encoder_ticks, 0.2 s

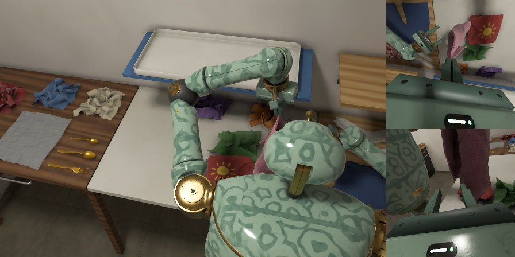R joints 60 39 -62 97 -69 85 -105, 392 -39 211, -47 85 -23, 88 48 0, 46. L joints 115 24 -64 105 158 -134 -54, 399 54 430, 12 -18 -98, 21 97 -15, 2. Torso joints 318. Base. Camera -400 95 1217, 64 19 -74, 24 -97 -4
2729,2491,1344,3148,1266,3012,856,46,3352,2321,1321,3238,3846,523,1429,2,318,0,0,2048

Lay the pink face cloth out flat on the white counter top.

2734,2472,1340,3133,1269,3027,845,46,3343,2319,1330,3236,3851,515,1403,0,318,0,0,2048
